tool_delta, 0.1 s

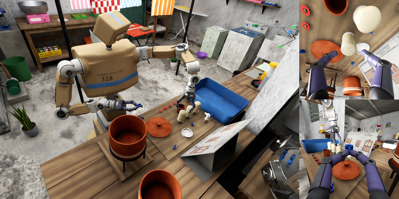R -22 715 757, 98 -13 -13, -14 -3 -99, 0, tips 0 -7 145, 0 7 146. L 309 762 805, -10 97 -24, 93 0 -36, 61, tips 0 39 146, 0 -39 146. Base. Camera 907, 6 65 76, 100 -9 0

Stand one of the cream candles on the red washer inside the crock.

R500500500500500500500t500523486i500461471 L502500518500500500501t500500500i500500500 B500500500
